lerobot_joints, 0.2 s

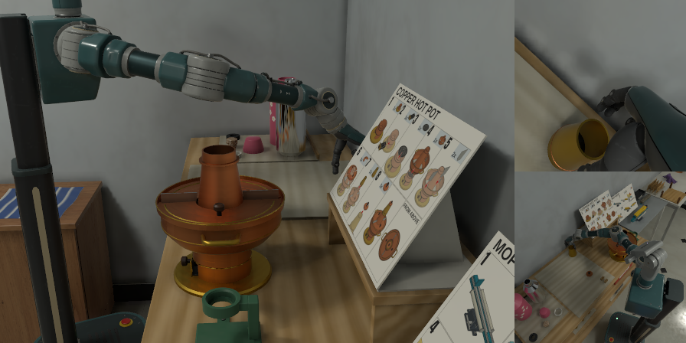R joints 79 50 -96 56 75 -39 27, 707 -406 124, 0 0 -100, 98 -19 0, 78, tips 15 0 125, 24 93 125, 7 93 125, -10 40 66, -21 40 59. Torso joints 738. Base. Camera -90 -1574 623, 38 86 -34, 91 -41 -1
{"j1.pos": 78.8, "j2.pos": 49.6, "j3.pos": -95.8, "j4.pos": 55.9, "j5.pos": 75.2, "j6.pos": -39.4, "j7.pos": 27.3, "grip.pos": 82, "thumb_x.pos": 14.8, "thumb_y.pos": -0.2, "thumb_z.pos": 124.6, "index_x.pos": 23.9, "index_y.pos": 93.1, "index_z.pos": 125.2, "middle_x.pos": 6.7, "middle_y.pos": 93.3, "middle_z.pos": 125.5, "ring_x.pos": -9.7, "ring_y.pos": 40.2, "ring_z.pos": 66.2, "little_x.pos": -21.0, "little_y.pos": 39.5, "little_z.pos": 59.5, "t1.pos": 738.0, "forward.pos": 0.0, "left.pos": 0.0, "turn_left.pos": 0.0}

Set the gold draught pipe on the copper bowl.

{"j1.pos": 76.6, "j2.pos": 48.4, "j3.pos": -95.5, "j4.pos": 53.8, "j5.pos": 75.2, "j6.pos": -37.4, "j7.pos": 26.9, "grip.pos": 82, "thumb_x.pos": 14.9, "thumb_y.pos": -0.1, "thumb_z.pos": 124.6, "index_x.pos": 23.9, "index_y.pos": 93.3, "index_z.pos": 125.1, "middle_x.pos": 6.7, "middle_y.pos": 93.5, "middle_z.pos": 125.5, "ring_x.pos": -9.8, "ring_y.pos": 40.2, "ring_z.pos": 66.3, "little_x.pos": -21.5, "little_y.pos": 39.5, "little_z.pos": 58.9, "t1.pos": 738.0, "forward.pos": -0.1, "left.pos": -0.1, "turn_left.pos": 0.0}
